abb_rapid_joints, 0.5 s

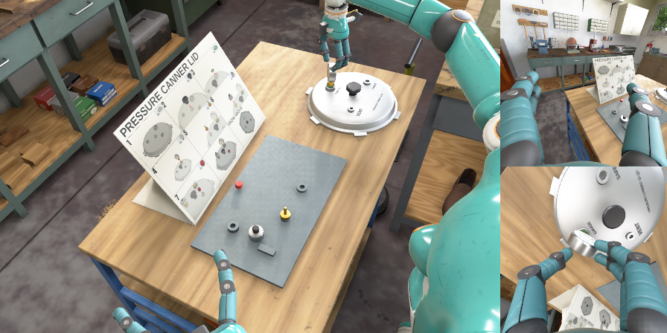R joints 85 83 -52 59 -90 100 30, 528 -555 986, -1 -1 -100, -84 55 0, 32, tips 0 -25 146, 12 23 146, -12 24 147. L joints 25 55 41 142 73 -63 106, 451 288 1182, 88 -47 -7, -47 -88 2, 126, tips 0 75 145, 12 -74 147, -12 -74 147. Torso joints 434. Base. Camera 211 446 1709, 35 -56 -75, -88 -47 -7
T_ROB_R: MoveAbsJ [85.0,83.3,-52.1,59.2,-90.4,100.4,29.9], vmax, fine, tool0;
T_ROB_R: g_MoveTo 31.9;
T_ROB_R: Set_thumb [0.0,-25.3,145.7];
T_ROB_R: Set_index [11.5,23.4,146.4];
T_ROB_R: Set_middle [-11.5,24.0,146.8];
T_ROB_L: MoveAbsJ [25.0,54.5,40.6,141.5,73.2,-62.8,105.6], vmax, fine, tool0;
T_ROB_L: g_MoveTo 126.1;
T_ROB_L: Set_thumb [0.0,75.1,145.4];
T_ROB_L: Set_index [11.5,-74.1,146.5];
T_ROB_L: Set_middle [-11.5,-74.1,146.5];
Set_torso [433.8];
Set_base [0.0,0.0,0.0];

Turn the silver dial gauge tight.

T_ROB_R: MoveAbsJ [83.4,83.4,-51.8,59.9,-90.2,99.2,-26.6], vmax, fine, tool0;
T_ROB_R: Set_thumb [0.0,-25.8,144.9];
T_ROB_R: Set_index [11.5,23.5,147.2];
T_ROB_R: Set_middle [-11.5,24.4,146.8];
Set_base [-0.1,0.1,0.0];
